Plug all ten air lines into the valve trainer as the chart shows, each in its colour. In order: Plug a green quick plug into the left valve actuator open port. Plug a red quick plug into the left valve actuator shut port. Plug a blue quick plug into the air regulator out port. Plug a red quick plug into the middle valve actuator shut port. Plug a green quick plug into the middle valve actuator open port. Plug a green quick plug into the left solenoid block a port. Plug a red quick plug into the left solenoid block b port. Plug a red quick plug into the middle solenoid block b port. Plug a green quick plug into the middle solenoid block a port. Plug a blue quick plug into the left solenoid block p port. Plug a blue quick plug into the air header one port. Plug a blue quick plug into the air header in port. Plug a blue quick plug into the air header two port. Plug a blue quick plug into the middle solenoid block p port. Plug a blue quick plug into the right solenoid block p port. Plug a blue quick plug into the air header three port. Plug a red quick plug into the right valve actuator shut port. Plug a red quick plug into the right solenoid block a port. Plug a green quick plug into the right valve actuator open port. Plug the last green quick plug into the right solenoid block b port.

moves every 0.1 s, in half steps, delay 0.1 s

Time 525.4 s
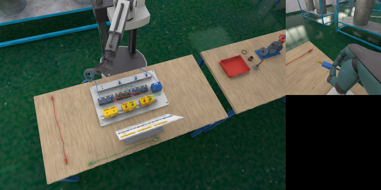C565 R416824434466579449426511566000t517537605i519555603m507533572r492529565l483531558e461781469

B458514500
B467511500
B476508500
B485505500
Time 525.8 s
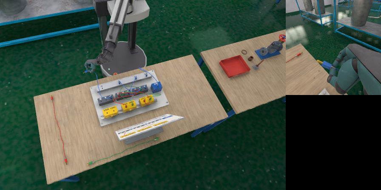C565 R416824451466579449426511566000t517537605i519555603m507533572r492529565l483531558e461781484

hold
hold
hold
hold
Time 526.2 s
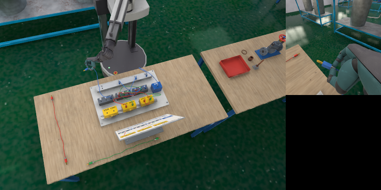C565 R416825453466579450426510566000t517537605i519555603m507533572r492529565l483531558e461781486

hold
hold
hold
R503496497502484506500
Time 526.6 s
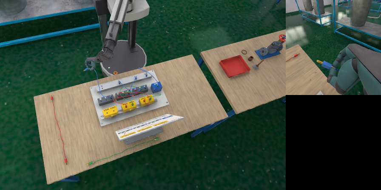C565 R415824453466579449426511566000t517537605i519555603m507533572r492529565l483531558e461781486

R505492496502468512500
R509488497504458516500t501505497i501495497
R509486497504454518500t500506496m500500499
R511486496506452521500t501507496i502493496r500500498l501500500
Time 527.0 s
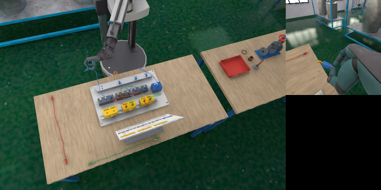C565 R417822452473578443410501544000t517538604i519555603m507533572r492529565l483531558e462782495

R511488496506452523500t501508495
R509490495507452525500t501509495i501492495m500500499
R507492495507452525500t502510494i500492494
R509492495508454527500t502510494m500500499
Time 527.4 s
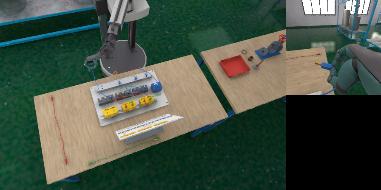C565 R419820451480577440402483510000t517538604i521554603m507533571r492529565l483531557e462784506

R509490495508456529500
R510492492510456528500
R507494491511456530500t501507496i501495498
R507494489509458531500t501508495i501495497m500500502l501500502
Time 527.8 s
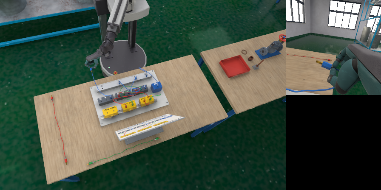C565 R421818450484578440410464477000t517538605i520554602m507533570r492529565l483531557e459786513

R509492490508458533500t501506497i501496498m500500503r499500500
R507494489508460533500t501505497m500500505r499500502l501500504
R507496489508460533500m500501505r499500503l500500505
R507496489508460535500
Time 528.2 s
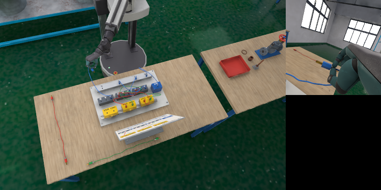C565 R422817448483578440431447450000t517538605i520554602m507533575r492529568l483531560e455788517

R507496491508460535500m500501503r500501502l500500504
R510494492507462536500
R508494493505462537500
R509494495505462537500t501507496r500500498l501500500
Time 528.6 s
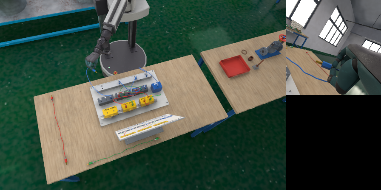C565 R424816447479577439464436432000t517538605i520554602m507534578r492530570l482531563e450790520

R509496497505462537500i500495497m500500499
R511496500505462537500t502508495i501494496m500499498r500500496l501500499
R511496500503464537500m500499497l501500498
R511496502503464537500t501509495i501493496m500499496r500500496
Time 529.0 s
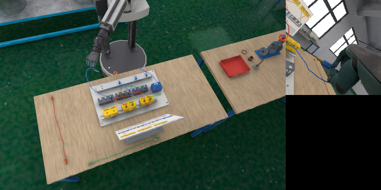C565 R426815447475573436502434425000t517538604i521554602m507533576r492530568l483531561e445790522

R512496504501462538500t501510494i501492495r500500496l501500498
R512496504501462538500m500500497r500499496l501500498
R514496503498462537500
R514496503498462537500m500500497l501500499
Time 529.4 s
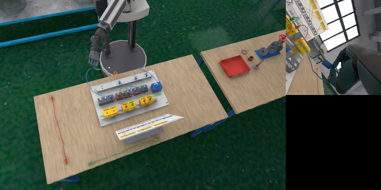C565 R429814447474566429540441430000t517538605i520554602m507533572r492529565l483530558e439790523

R512496504498462537500
R511498502498462535500
R511498500496460536500
R510498498495460534500
